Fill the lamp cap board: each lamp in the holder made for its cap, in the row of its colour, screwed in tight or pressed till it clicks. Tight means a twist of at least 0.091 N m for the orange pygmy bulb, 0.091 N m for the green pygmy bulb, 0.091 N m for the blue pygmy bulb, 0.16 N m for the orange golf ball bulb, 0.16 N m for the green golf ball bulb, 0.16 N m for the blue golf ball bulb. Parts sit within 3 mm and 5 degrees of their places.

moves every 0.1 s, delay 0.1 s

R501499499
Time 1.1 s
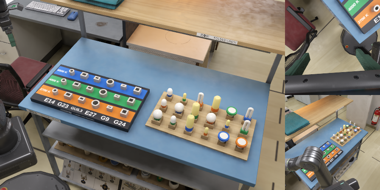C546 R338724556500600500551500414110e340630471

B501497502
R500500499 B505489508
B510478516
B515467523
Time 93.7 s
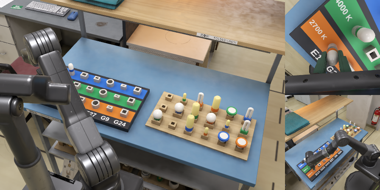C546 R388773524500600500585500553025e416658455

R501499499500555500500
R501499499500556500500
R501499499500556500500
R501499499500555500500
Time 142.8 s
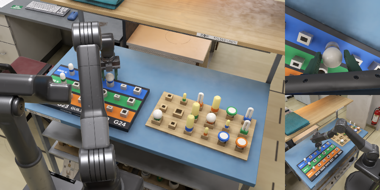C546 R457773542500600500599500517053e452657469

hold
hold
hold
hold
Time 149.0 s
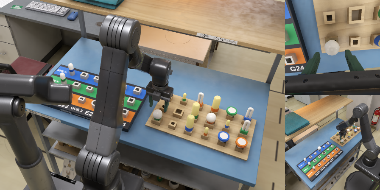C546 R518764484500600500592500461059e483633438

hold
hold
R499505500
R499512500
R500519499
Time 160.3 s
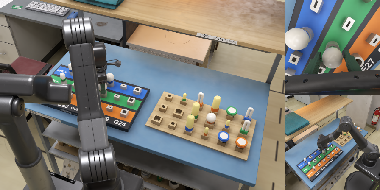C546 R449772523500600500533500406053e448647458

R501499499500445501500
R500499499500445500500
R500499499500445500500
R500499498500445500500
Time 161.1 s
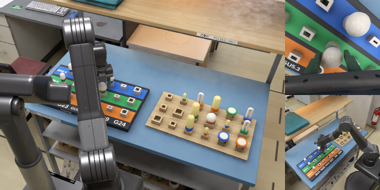C546 R449772523500600500586500552053e448647458

R500499499501445500500
R500498499500445500500
R500499499500458500500
R501499499500480500500
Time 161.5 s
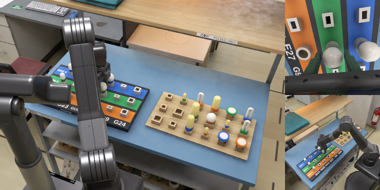C546 R449772523500600500529500596053e448647458

R501499498
hold
R500499499500500500484
hold
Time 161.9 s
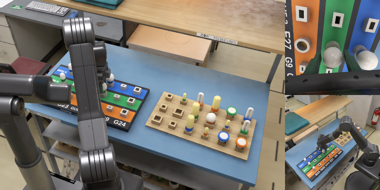C546 R449772523500600500512500599053e448647458

hold
hold
hold
hold
R501500499501513500500
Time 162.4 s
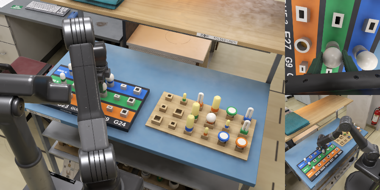C546 R449772523500600500511500599044e448647458

R501500499501535500490
R501500499500550500500
R501500498500555500500
R501500498500555500500
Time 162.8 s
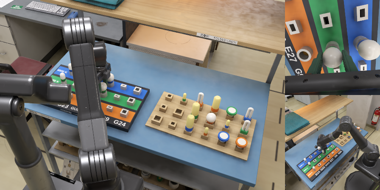C546 R449772523500600500554500584043e448647458

R501500498500555500500
R501500498500555500500
R501500498500555500500
R501500498500555500500
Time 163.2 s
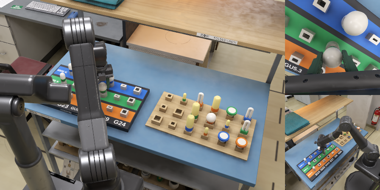C546 R449772523500600500599500517043e448647458

R501500498500555500500
R501500498500555500500
R500500498500555500500
R500500498500556500500
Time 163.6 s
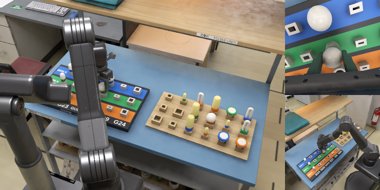C546 R450772523500600500579500439043e448647458

R500500498500556500500
R500500498500555500500
R500500498500555500500
R500500499500555500500
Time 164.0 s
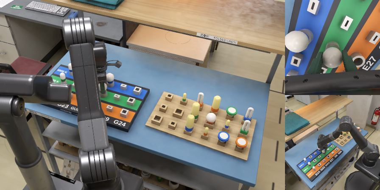C546 R450772523500600500507500400043e448647458

R500500499500555500500
R500500499500555500500
R500500499500555500500
R500500499500542500510
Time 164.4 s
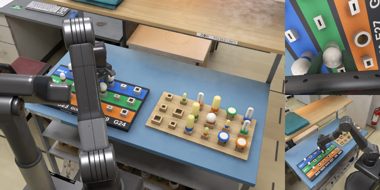C546 R450772523500600500431500428043e448647458

R500500499500519501500
hold
R501499499500499500500
hold
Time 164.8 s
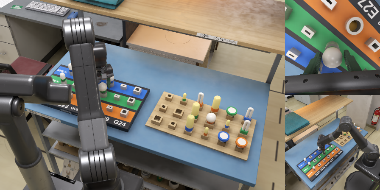C546 R449772523500600500409500459053e448647458

hold
hold
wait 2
R500499499500477500500
R500499499500454500500
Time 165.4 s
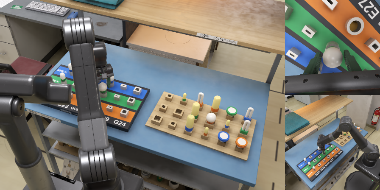C546 R450772523500600500409500458053e448647458

R500500499500447500500
R501500498500446500500
R501499498500446500500
R501499499500446501500
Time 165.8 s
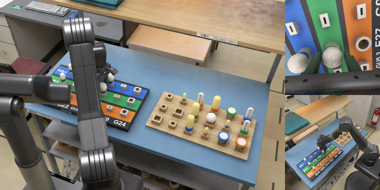C546 R449772523500600500462500407053e448647458

R500499499500445501500
R500499499500445500500
R500499499500446500500
R501499499500446500500
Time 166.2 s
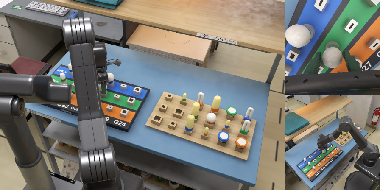C546 R449772523500600500552500414053e448647458

R501499499500446500500
R501499498500446500500
R500499498500446500500
R500499499500446500500
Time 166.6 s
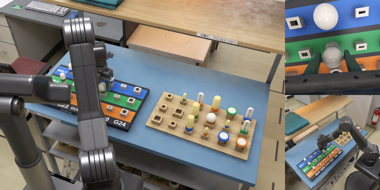C546 R450772523500600500595500469053e448647458

R501499499500445500500
R501499499500445500500
R501499499500446500500
R500499499500446500500
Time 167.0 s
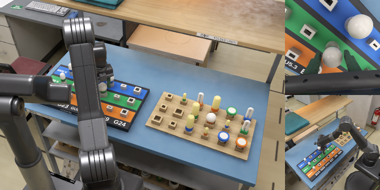C546 R450772523500600500587500549053e448647458

R500500499500446500500
R500499499500446500500
R501499499500446500500
R501499498500449501500
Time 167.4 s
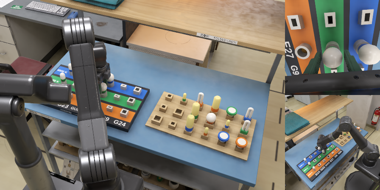C546 R449772523500600500523500597053e448647458

R501499498500468501500
hold
hold
R500499499501500500484
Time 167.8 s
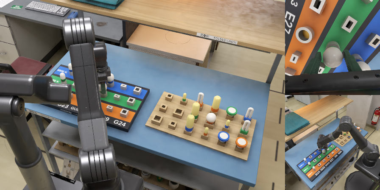C546 R450772523500600500475500597053e448647458

hold
hold
hold
hold
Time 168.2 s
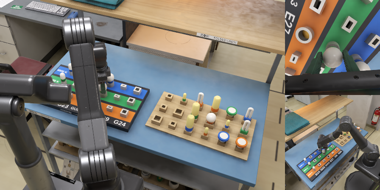C546 R449772523500600500475500597043e448647458

hold
R501500499500504500492
R501500499500523500500
R501500499500544500500
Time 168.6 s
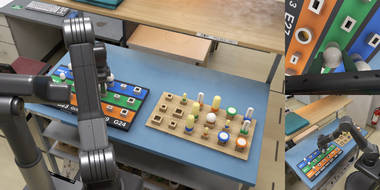C546 R449772523500600500481500598043e448647458

R501500499500553500500
R501500499500554500500
R501500498500554500500
R501500498500555500500
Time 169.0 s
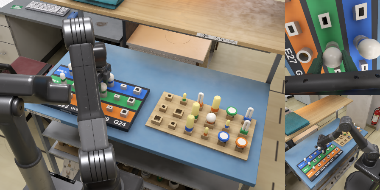C546 R449772523500600501564500576043e448647458

R501500498500555500500
R501500498500554500500
R501500498500554500500
R501500498500555501500
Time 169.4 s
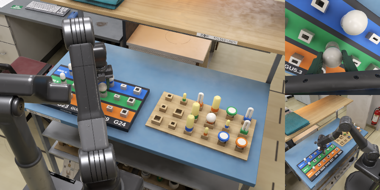C546 R449772523500600500599500515043e448647458

R501500498500555501500
R500500498500555500500
R500500498500555501500
R500500498500554501500
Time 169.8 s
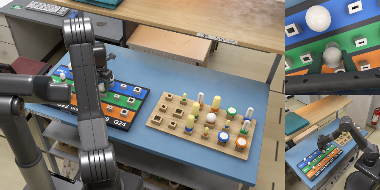C546 R450772523500600500577500437043e448647458

R500500498500554500500
R500500499500555500500
R500500499500555500500
R500500499501554500500
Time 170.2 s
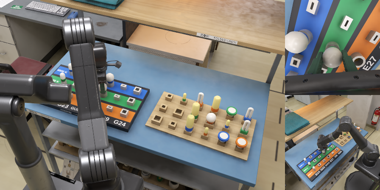C546 R450773523500600500506500400043e448647458

R500500499501554500500
R500500499500555500500
R500500499501555500500
R500500499501551500510
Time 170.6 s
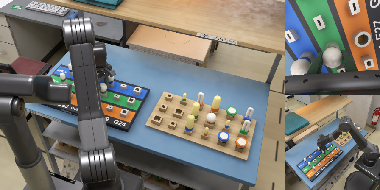C546 R450773523500600500430500428043e448647459

R501500499501530500500
hold
hold
hold
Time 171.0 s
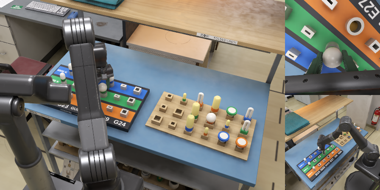C546 R450773523500600500409500458052e448647458

hold
hold
hold
R500499499
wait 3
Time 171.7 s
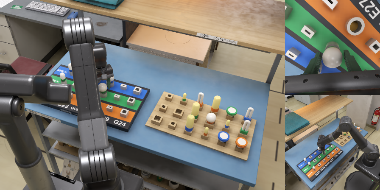C546 R449773523500600500409500458053e448647458

R501499499500477500500
R501499499500454500500
R500499498500446500500
R500499498500445500500
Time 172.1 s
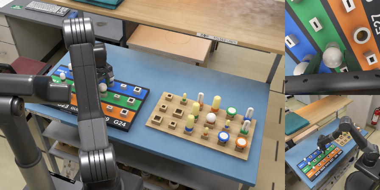C546 R450773523500600500436500423053e448647458

R501499499500445500500
R501499499500445500500
R500499499500445500500
R500499499500445500500
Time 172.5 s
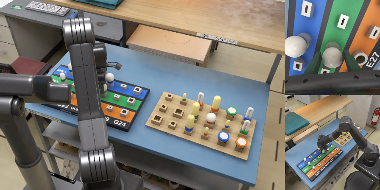C546 R450773523500600500514500401053e448647458

R501499499500445500500
R501499499500445500500
R500499499500445500500
R500499499500446500500
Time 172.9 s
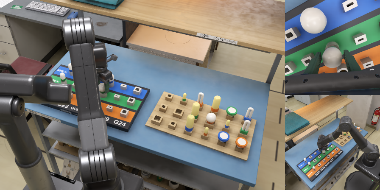C546 R450773523500600500583500444053e448647458

R501500498500446500500
R501500498500445500500
R501499499500445500500
R500499499500445500500
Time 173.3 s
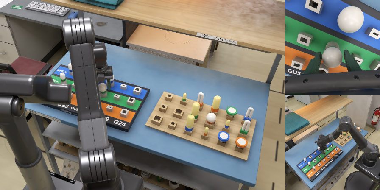C546 R450773523500600500597500524053e448647458

R500499499500445500500
R500499499500445500500
R501499499501445500500
R501499499501445500500
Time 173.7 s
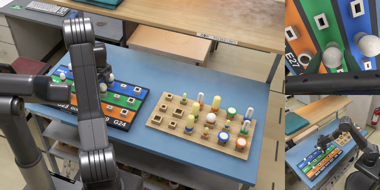C546 R449773523500600500538500592053e448647458

R501499498500445500500
R500499499500449500500
R500499499500469500500
R501499499500489500500
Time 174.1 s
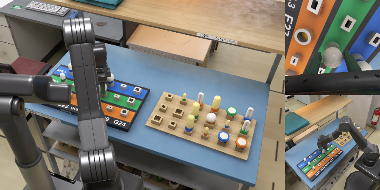C546 R449773523500600500471500596053e448647458

hold
R501499499500500500484
hold
hold
hold
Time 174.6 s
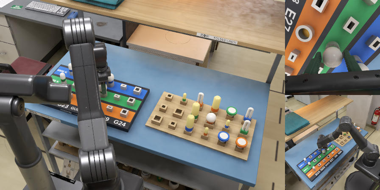C546 R450773523500600500469500595053e448647459

hold
hold
R500499499501504500492
R500500499501523500500
R500500499500544500500
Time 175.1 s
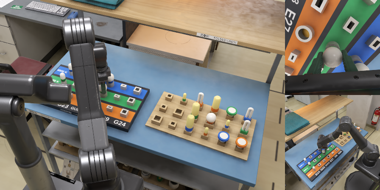C546 R450773523500600500472500596042e448647459

R500500499500554500500
R500500499501555500500
R500500499500555500500
R500500499500555500500
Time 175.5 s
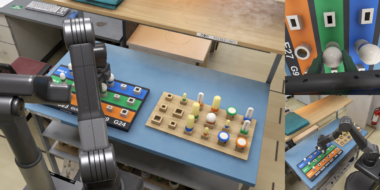C546 R450773523500600500553500585042e448647459

R500500499500555500500
R500500499500555500500
R500500499500555500500
R501500499500555500500
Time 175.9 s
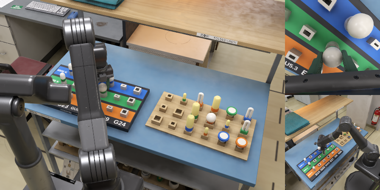C546 R449773523500600500598500518042e448647459

R501500499500555500500
R501500499500555500500
R501500499500555500500
R501500499500556500500
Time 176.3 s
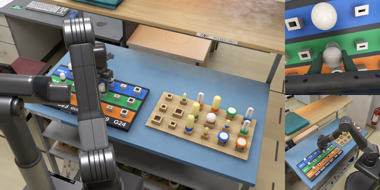C546 R449773523500600500585500448042e448647459

R501500499500556500500
R501500499500555500500
R501500499500555500500
R501500499500555500500
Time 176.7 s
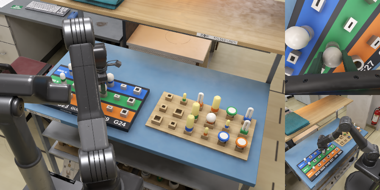C546 R449773523500600500518500402042e448647459

R501500499500555500500
R501500498500554500500
R501500498500548500500
R501499498500540500500
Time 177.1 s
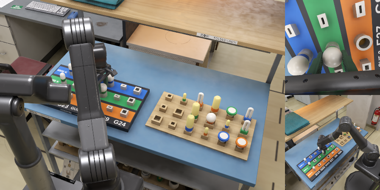C546 R449773523500600500440500420042e447647459

R501499498500531500500
R500499499500523500490
R500499499500514501490
R501499499500506501490
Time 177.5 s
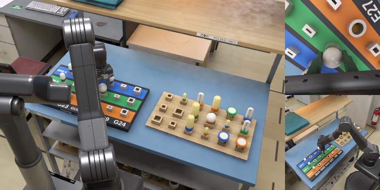C546 R449773523500600500411500454044e447648459

hold
R501499499500502500500
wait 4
R501499499500502500516
hold
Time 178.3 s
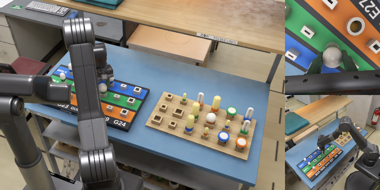C546 R449773523500600500409500458043e448648459

hold
hold
R500493498
R500483498
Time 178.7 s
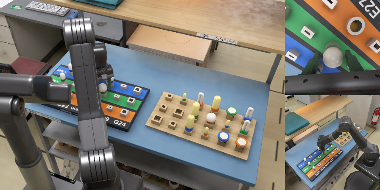C546 R450772523500600500409500459059e448647458

R502471498500497500500
R506461497500491500500
R519459492500484500500
R537464486500477500500
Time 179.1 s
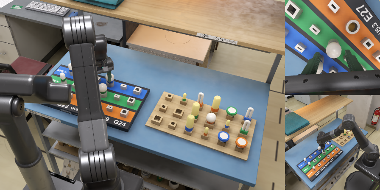C546 R452760522500600500413500451059e450642453

R551473481500474500500
R558483479500473500500
R560491478500472500500
R560496478500472500500
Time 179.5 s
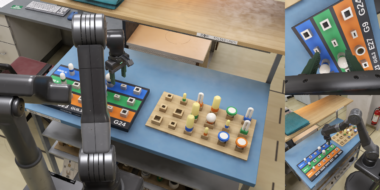C546 R474750515500600500438500421059e460634443

R560498478500472499500
R560499478500472499500
R560500478500472499500
R560500478500472499500
